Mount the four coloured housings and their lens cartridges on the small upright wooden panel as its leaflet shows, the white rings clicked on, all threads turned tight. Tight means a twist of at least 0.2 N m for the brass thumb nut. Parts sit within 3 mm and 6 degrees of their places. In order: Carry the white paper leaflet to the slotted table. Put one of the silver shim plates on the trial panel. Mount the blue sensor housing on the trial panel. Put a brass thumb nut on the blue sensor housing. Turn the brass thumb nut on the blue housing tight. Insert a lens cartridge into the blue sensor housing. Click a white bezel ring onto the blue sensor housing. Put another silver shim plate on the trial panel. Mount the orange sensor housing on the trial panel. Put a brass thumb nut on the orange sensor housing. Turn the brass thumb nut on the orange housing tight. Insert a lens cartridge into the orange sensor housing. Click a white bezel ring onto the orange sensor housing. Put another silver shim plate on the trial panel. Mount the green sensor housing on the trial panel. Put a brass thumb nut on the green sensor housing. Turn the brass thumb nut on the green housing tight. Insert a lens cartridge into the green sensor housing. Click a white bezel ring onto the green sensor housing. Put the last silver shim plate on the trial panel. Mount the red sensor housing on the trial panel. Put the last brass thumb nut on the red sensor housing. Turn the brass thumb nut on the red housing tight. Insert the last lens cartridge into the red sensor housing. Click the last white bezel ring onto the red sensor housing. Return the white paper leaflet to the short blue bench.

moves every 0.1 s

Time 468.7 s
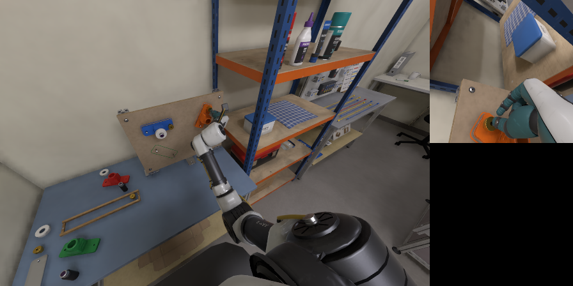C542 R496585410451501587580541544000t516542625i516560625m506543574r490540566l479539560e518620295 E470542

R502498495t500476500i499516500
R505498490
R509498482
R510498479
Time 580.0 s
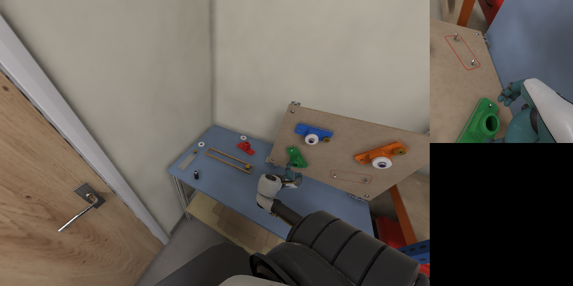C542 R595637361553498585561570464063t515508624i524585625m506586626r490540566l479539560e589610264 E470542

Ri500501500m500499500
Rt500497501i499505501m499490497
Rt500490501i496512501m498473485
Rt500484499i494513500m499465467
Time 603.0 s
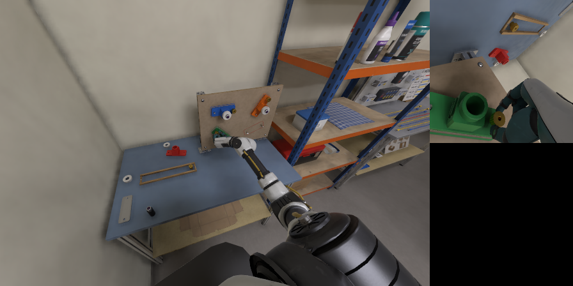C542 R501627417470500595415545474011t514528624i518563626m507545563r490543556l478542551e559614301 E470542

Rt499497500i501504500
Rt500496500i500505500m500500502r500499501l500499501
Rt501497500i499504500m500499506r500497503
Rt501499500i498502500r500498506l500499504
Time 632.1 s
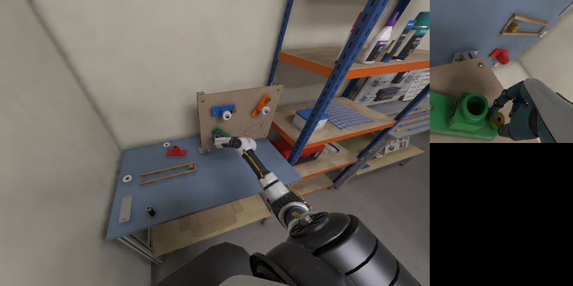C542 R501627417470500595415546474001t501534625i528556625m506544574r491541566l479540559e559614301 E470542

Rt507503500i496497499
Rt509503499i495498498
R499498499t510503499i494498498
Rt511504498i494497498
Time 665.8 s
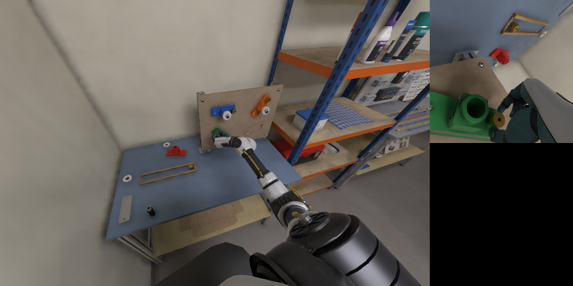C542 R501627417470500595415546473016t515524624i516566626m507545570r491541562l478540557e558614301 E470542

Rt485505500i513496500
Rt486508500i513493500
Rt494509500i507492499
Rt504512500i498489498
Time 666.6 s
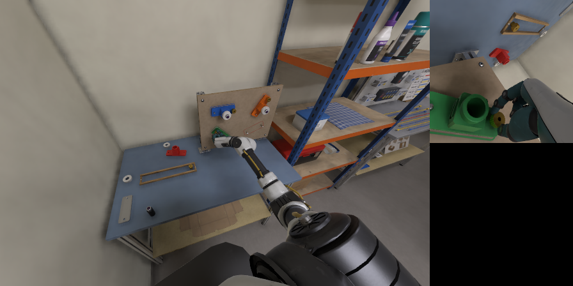C542 R501627417470500595415546473002t502534625i527556625m506545570r491541562l478540557e558614301 E470542

Rt514511497i494489495
Rt514513496i493488494
Rt514515495
Ri495487494
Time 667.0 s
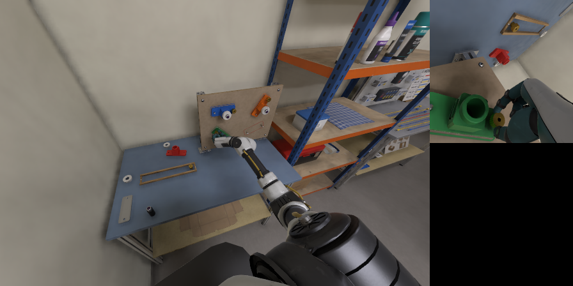C542 R501627417470500595415546473008t508529625i522560626m506545570r491541562l478540557e558614301 E470542

Rt512518494i497485494
Ri498484494
hold
Rt501498499i498503500
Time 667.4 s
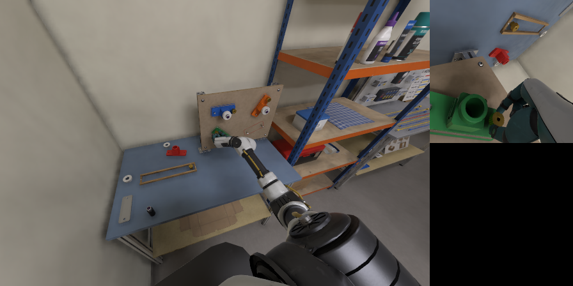C542 R501627418470500595415546473010t517528625i516562626m506545570r491541562l478540557e558614301 E470542

Rt500496499i499506500
Rt498496500i500505500
Rt492499500i506502500
Rt486503500i512497500
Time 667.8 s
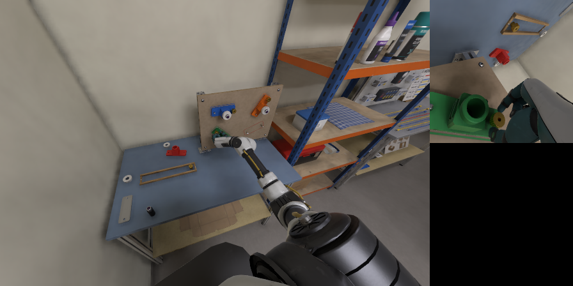C542 R501627418470500595415546473016t514524625i517567626m507545570r491541562l478540557e558614301 E470542

Rt485507500i514493500
Rt490508500i509492500
Rt500510500i501491499
R499498499t509514499i494487496
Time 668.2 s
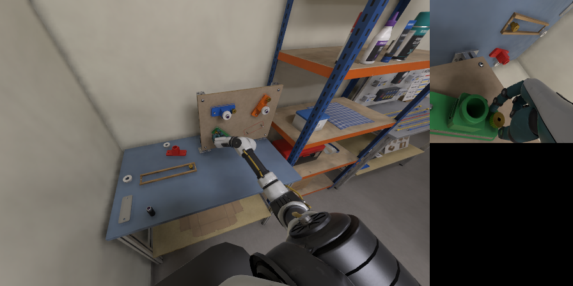C542 R501627418470500595415546474004t499533625i530558626m506545570r491541562l478540557e558614301 E470542

Rt513515497i492484494
Rt514510499i493489496
Rt514509499
Rt514510498i493489495
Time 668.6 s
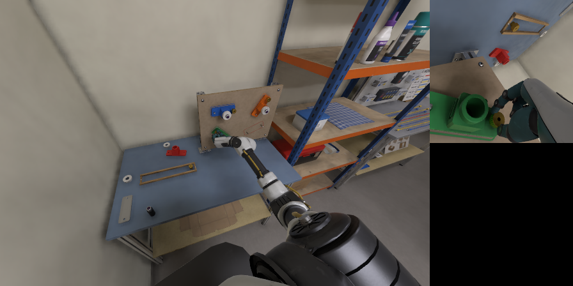C542 R501627418470500595415546473003t503533625i526557626m506545570r491541562l478540557e558614301 E470542

Rt514512496
Rt514514495i495487494
Rt513516495i495486494
Rt512517495i495486494
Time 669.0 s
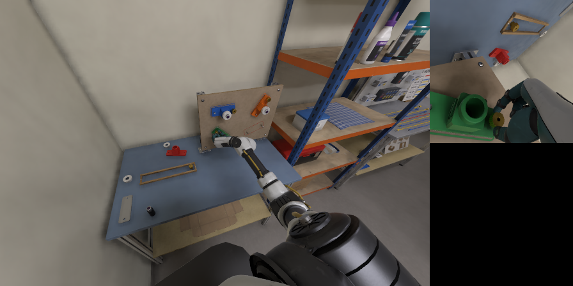C542 R501627418470500595415546473008t509529625i521560626m506545570r491541562l478540557e558614301 E470542

Rt511518494
hold
Rt503500499i499502500
Rt502496500i499505500
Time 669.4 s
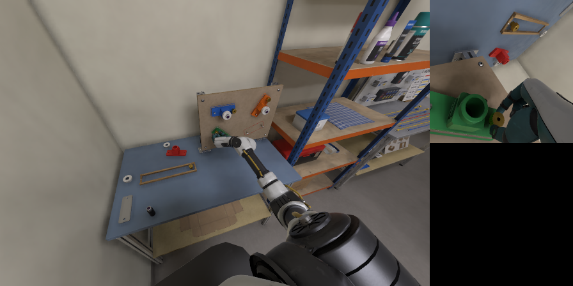C542 R501627418470500595415546473011t515528625i516562626m506545570r491541562l478540557e558614301 E470542

Rt501496500
Rt496498500i503503500
Rt489501500i510499500
Rt485505500i514495500
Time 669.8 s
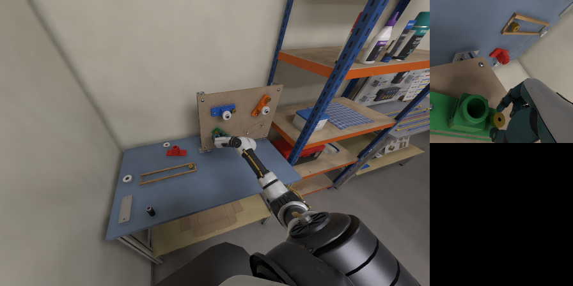C542 R501627418470500595415546473016t511525625i520566626m506545570r491541562l478540557e558614301 E470542

Rt486508500i512493500
Rt495509500i504491499
Rt506513499i496488497
Rt513516498i492484495
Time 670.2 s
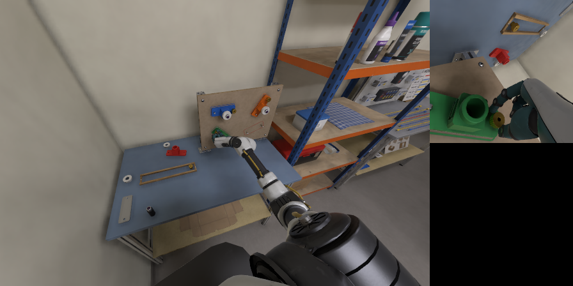C542 R501627418470500595415546474001t500534625i529556625m506545570r491541562l478540557e558614301 E470542

Rt515510499i493489496
hold
Rt515510498i494489495
Rt514512497i494488495
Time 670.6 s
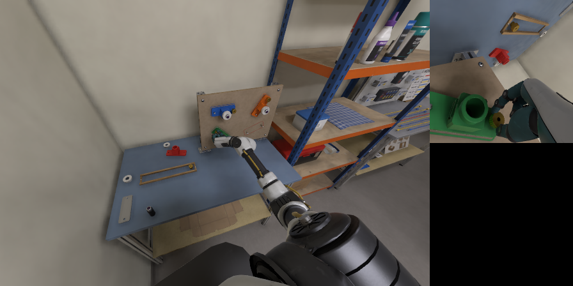C542 R501627418470500595415546473004t504532625i526557626m506545570r491541562l478540557e558614301 E470542

Rt514513496i494488494
Rt514515495i494487494
Rt513516494i495486494
Rt512517494i496485494
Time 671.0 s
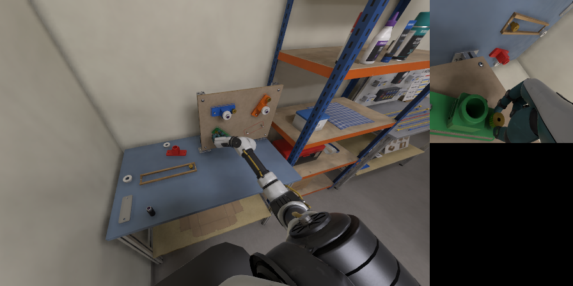C542 R501627418470500595415546473009t509529625i520561626m506545570r491541562l478540557e558614301 E470542

Rt511518494
Rt505500500i497502500
Rt504498500i499504500
Rt504496500i499506500
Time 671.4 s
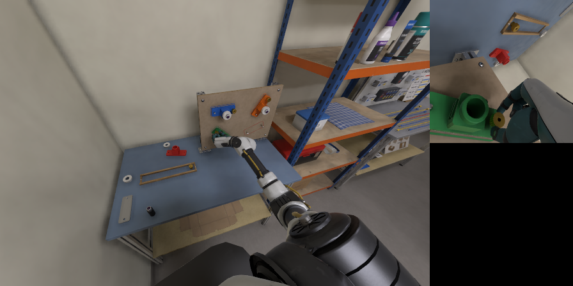C542 R501627418470500595415546473013t514526625i515564626m507545570r491541562l478540557e558614301 E470542

Rt500497500i502504500
Rt492500500i507501500
Rt486504500i513496500
Rt485508500i513493500
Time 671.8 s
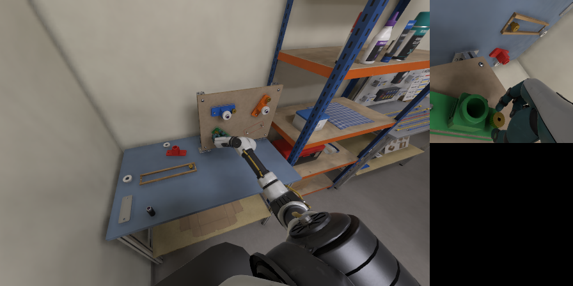C542 R501627418470500595415546474016t510525625i520567626m506545570r491541562l478540557e558614301 E470542

Rt492509499i508492499
Rt502511499i499490498
Rt510514498i493486496
Rt513515498i492485495
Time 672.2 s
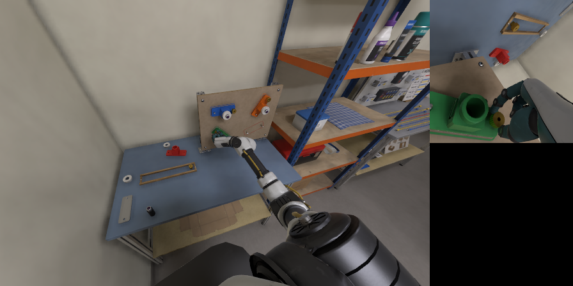C542 R501627418470500595415546474001t501534624i529556625m506545570r491541562l478540557e558614301 E470542

Rt514510499i494489496
Ri494489496
Rt514511498i493489495
Rt515512496
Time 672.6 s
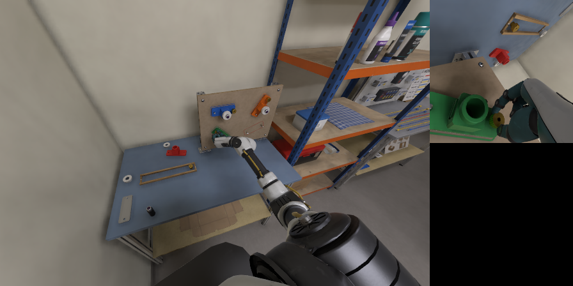C542 R501627418470500595415546473003t503533625i526557626m506545570r491541562l478540557e558614301 E470542

Ri494488494
Rt516514495i495487494
Rt516515495
Ri497486494
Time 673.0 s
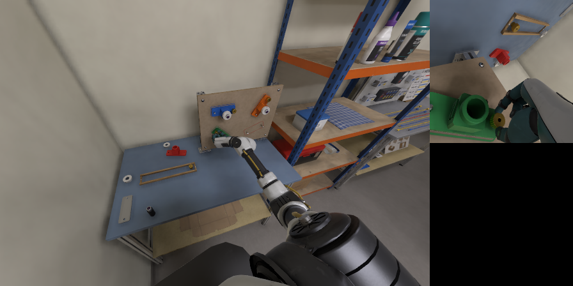C542 R501627418470500595415546473008t506530624i519560625m506545570r491541562l478540557e558614301 E470542

Rt515517495i499485495
Rt509513497i499488496
Rt507503499i499498499
Rt507495500i498505500
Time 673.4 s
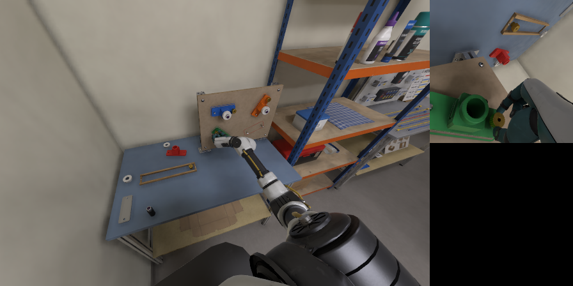C542 R501627418470500595415546473010t509528624i516562626m506545570r491541562l478540557e558614301 E470542

Ri499505500
Ri499504500
Rt500499500i500502500
hold
Rt500501500
Rt500501500i500501500m500500501r500500501
Rm500499504r500499503l500499502
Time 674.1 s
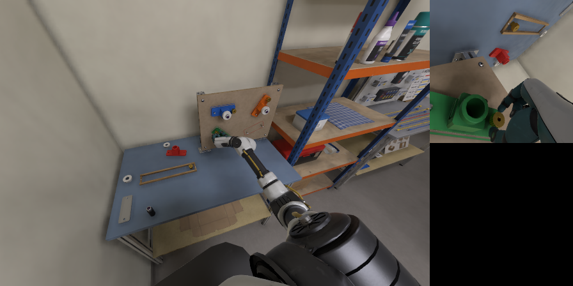C542 R501627418470500595415546474016t515525624i515567626m507545571r491541563l478540557e558614301 E470542

Ri500501500l501499503
Rt500498500i500503500m500500502
Rm500500501r499500501
hold
hold
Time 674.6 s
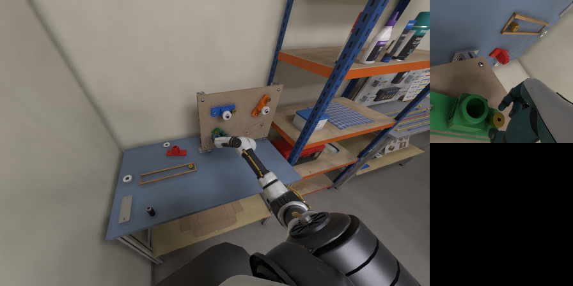C542 R501627418470500595415546474019t515523624i515571626m507544575r490540566l479539560e558614301 E470542

R499498499501500497500
R499498499503500490500
R499497499505500484500
R499497499506500480500
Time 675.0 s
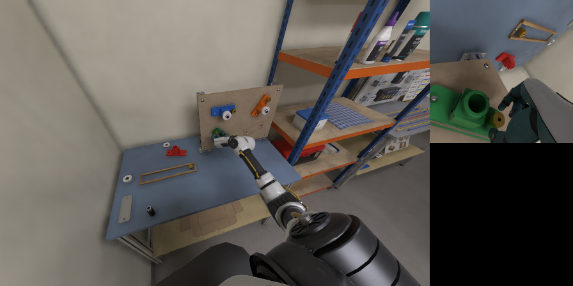C542 R501627418470500595423559476019t515523624i515571626m507544575r490540566l479539560e556615301 E470542

R499498500507501479500
R499498500507501479500
R499498500507501479500
R499497500506500480500
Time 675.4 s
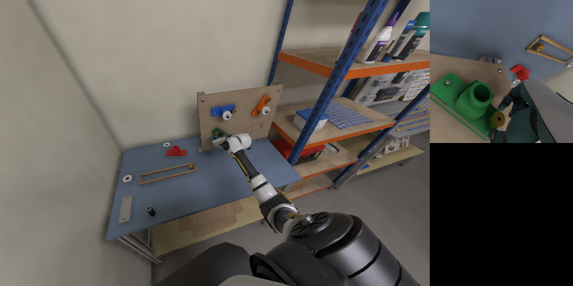C542 R501627418470500596443580482019t515523624i515571626m507544575r490540566l479539560e550617301 E470542

R500498499506500479500
R500498499506500479500
R499497499506501482500
hold
